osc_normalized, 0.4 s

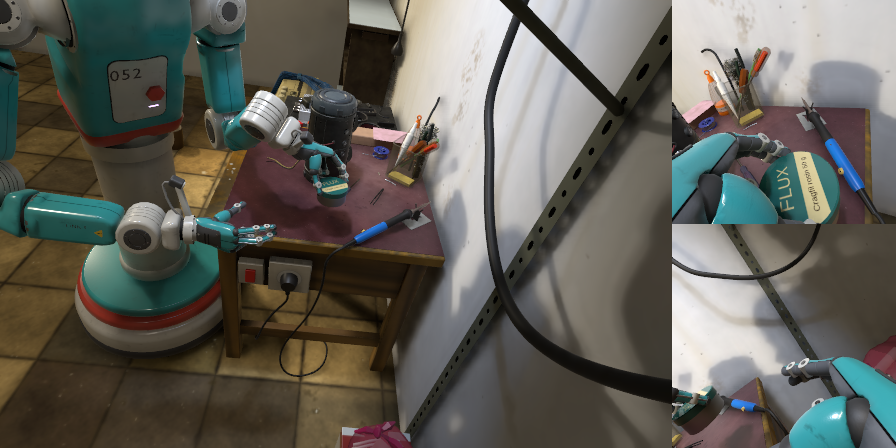R 363 49 532, -3 100 -4, 100 3 0, 63, tips 10 -8 81, 16 69 82, 4 70 83, -6 26 44, -14 26 39. L 376 199 546, 60 2 -80, 3 -100 0, 49, tips 9 -2 82, 16 -61 83, 4 -61 83, -6 -26 39, -13 -26 35. Camera 749 -223 928, -49 59 -64, 69 71 14

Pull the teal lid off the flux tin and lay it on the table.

[0.052, 0.282, 0.018, 0.036, -0.006, 0.015, -1.00, 0.000, 0.000, 0.000, 0.000, 0.000, 0.000, 0.000, 0.000, 0.000, 0.000, 0.000, 0.000, 0.000, 0.000, 0.000, -0.057, -0.158, 0.027, -0.005, 0.000, -0.239, -0.09, 0.000, 0.000, 0.000, 0.000, 0.000, 0.000, 0.000, 0.000, 0.000, 0.001, -0.002, -0.006, 0.000, 0.000, 0.000]
